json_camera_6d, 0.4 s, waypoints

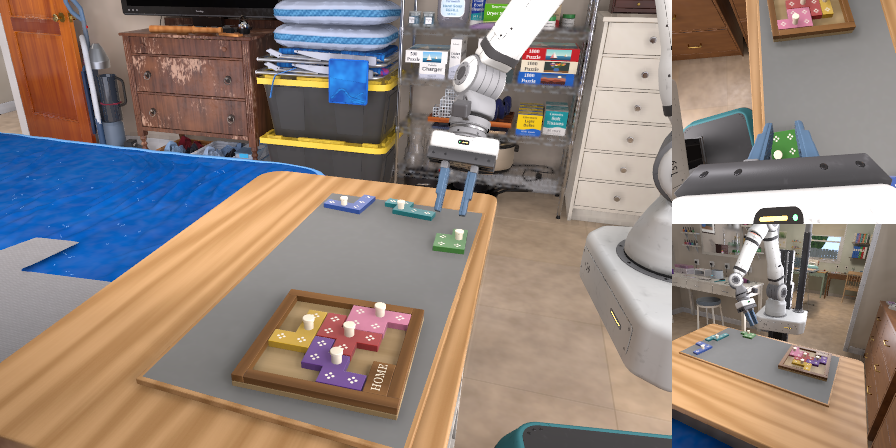R 195 -29 932, -23 97 -5, -93 -20 30, 30. Camera 462, 0 -91 -42
{"arm": {"position": [0.195, -0.029, 0.932], "rotation": [-0.282, -0.118, -0.952, -0.932, -0.201, 0.300], "gripper": 0.030}}

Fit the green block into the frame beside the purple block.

{"arm": {"position": [0.231, -0.028, 0.989], "rotation": [-0.313, -0.127, -0.941, -0.930, -0.161, 0.331], "gripper": 0.030}}
